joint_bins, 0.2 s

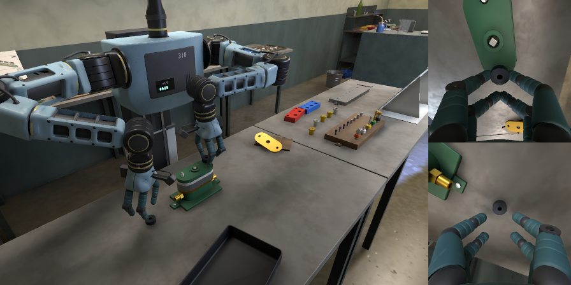R joints 102 76 -123 134 -100 79 -66, 315 -279 62, -10 -7 -99, 56 -83 0, 39, tips 18 -28 131, 19 27 131, -19 26 131, -19 -27 131. L joints 84 9 -91 109 -97 96 -93, 328 -33 119, 3 10 -99, -98 22 -1, 21, tips 19 19 130, 19 -18 131, -19 -4 126, -19 6 126. Torso joints 734. Base. Camera 834 -503 554, -63 60 -49, 70 72 -2

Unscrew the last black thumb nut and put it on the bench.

128 128 128 128 128 128 128 89 128 128 128 128 128 128 128 128 128 128 128 128 123 128 132 126 133 130 215 14 128 128 128 128 128 128 128 128 128 128 128 128 128 128 128 128
